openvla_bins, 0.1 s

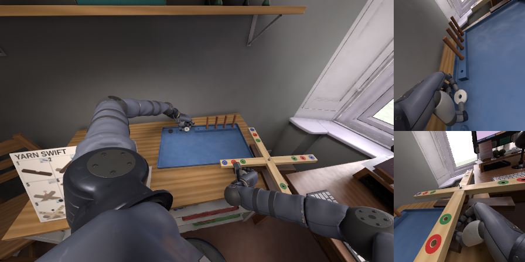R 238 194 674, -1 -12 99, 100 -3 1, 1, tips 19 34 124, 17 56 124, 6 44 73, -10 41 65, -21 39 58. L -69 -12 899, 0 72 69, -87 34 -35, 17, tips 17 -24 107, 17 -67 108, 6 -44 67, -10 -40 60, -21 -39 54. Base. Head 46 44. Camera 639, 0 -72 -69

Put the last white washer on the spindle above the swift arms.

128 128 128 128 128 128 15 128 128 128 128 128 128 128 128 128 128 128 128 128 128 128 128 124 124 128 128 128 5 128 128 128 128 128 128 128 128 128 128 128 128 128 128 128 128 128 128 128 128
